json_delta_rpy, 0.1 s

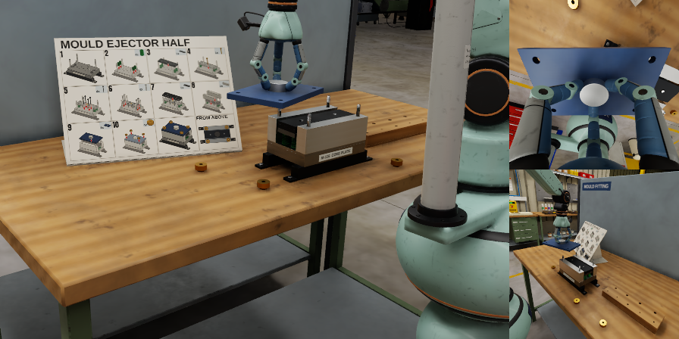R 388 151 1115, -1 2 -100, -15 -99 -2, 37, tips 0 -26 146, 23 13 146, -24 13 146. Base. Camera -540 973 1380, 72 -60 -35, -63 -78 4

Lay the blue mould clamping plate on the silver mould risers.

{"arm": {"position": {"x": -2.8, "y": -24.2, "z": -0.5}, "rotation": {"roll": 0.1, "pitch": -0.3, "yaw": -3.6}, "grip": 0.16}}
